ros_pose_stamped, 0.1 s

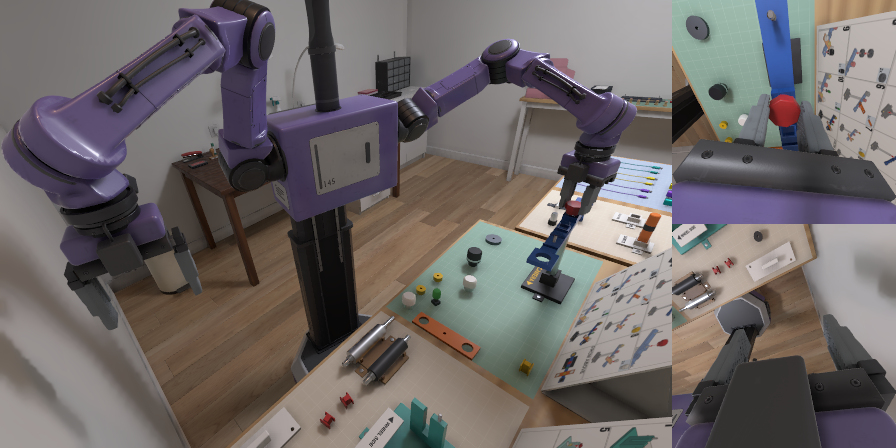R 399 -472 397, 0 0 -100, 0 -100 0, 94. L 489 409 263, 0 3 -100, 100 -6 -1, 36. Base. Camera 798 -388 682, -76 38 -53, 50 86 -10
right_pose: {position: {x: 0.3993, y: -0.4715, z: 0.3973}, orientation: {x: -1.000, y: 0.000, z: 0.000, w: 0.000}}
right_gripper: {position: 0.0940}
left_pose: {position: {x: 0.4888, y: 0.4088, z: 0.2630}, orientation: {x: -0.729, y: -0.685, z: -0.008, w: 0.012}}
left_gripper: {position: 0.0358}
base: {forward: 0.0000, left: 0.0000, turn_left: 0.000}

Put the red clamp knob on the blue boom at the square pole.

right_pose: {position: {x: 0.3996, y: -0.4712, z: 0.3970}, orientation: {x: -1.000, y: 0.000, z: 0.000, w: 0.000}}
left_pose: {position: {x: 0.4885, y: 0.4103, z: 0.2608}, orientation: {x: -0.910, y: -0.414, z: -0.002, w: 0.010}}
left_gripper: {position: 0.0262}
